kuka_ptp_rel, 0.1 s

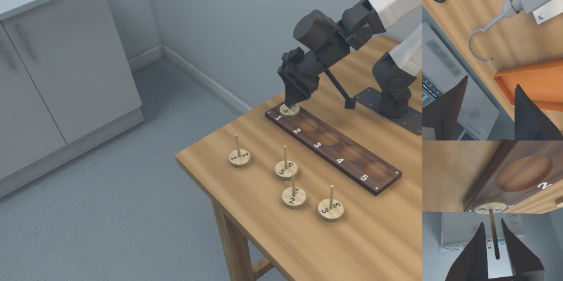R joints -32 -38 156 17 105 14, 249 -457 53, 45 -58 -68, 79 62 0, 27. L joints -11 -25 127 45 81 36, 325 301 132, 55 -4 -83, -58 70 -42, 75. Camera 802 170 724, -33 -66 -68, -81 56 -15

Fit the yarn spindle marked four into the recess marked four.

R: PTP_REL {A1 -0.10, A2 0.04, A3 0.12, A4 -0.39, A5 -0.17, A6 -0.14}
R: GRIP(27.1)
